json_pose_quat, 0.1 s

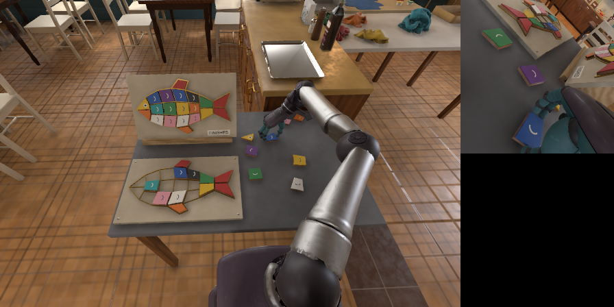R 646 -68 19, 0 0 -100, -25 97 0, 50, tips 15 14 124, 24 79 126, 6 79 125, -10 40 66, -22 39 60. Base. Head -3 52. Camera 19 149 704, 62 -3 -79, -5 -100 0
{"arm": {"position": [0.646, -0.068, 0.019], "rotation": [0.001, -0.128, 0.992, 0.002], "gripper": 0.050, "thumb": [0.015, 0.014, 0.124], "index": [0.024, 0.079, 0.126], "middle": [0.006, 0.079, 0.125], "ring": [-0.010, 0.040, 0.066], "little": [-0.022, 0.039, 0.060]}, "base": [0.000, 0.000, 0.000], "head": [-0.049, 0.903]}

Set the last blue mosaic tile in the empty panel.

{"arm": {"position": [0.647, -0.068, 0.017], "rotation": [0.002, -0.128, 0.992, 0.001], "gripper": 0.033, "thumb": [0.015, 0.015, 0.125], "index": [0.024, 0.077, 0.126], "middle": [0.006, 0.077, 0.125], "little": [-0.021, 0.039, 0.060]}, "head": [-0.052, 0.902]}
